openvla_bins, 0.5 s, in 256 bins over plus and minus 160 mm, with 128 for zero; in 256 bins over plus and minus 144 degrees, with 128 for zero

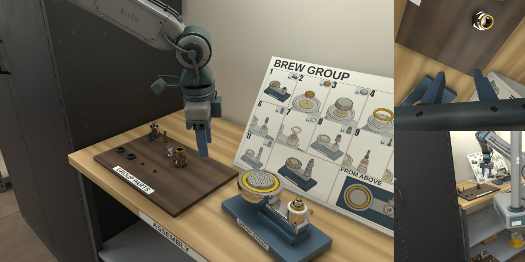R 19 31 724, 11 85 51, 16 -52 84, 46. Camera 468, 0 -89 -45

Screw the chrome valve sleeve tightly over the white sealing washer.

87 121 176 123 92 113 106
